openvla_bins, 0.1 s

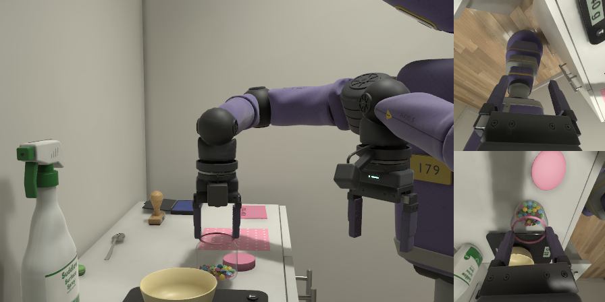R -17 136 832, -1 99 15, 100 0 5, 54. L 207 114 661, 0 99 15, -65 -11 76, 68. Camera 352, 0 -99 -15

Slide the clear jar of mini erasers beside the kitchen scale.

141 129 125 128 128 128 179 128 128 128 128 128 128 255
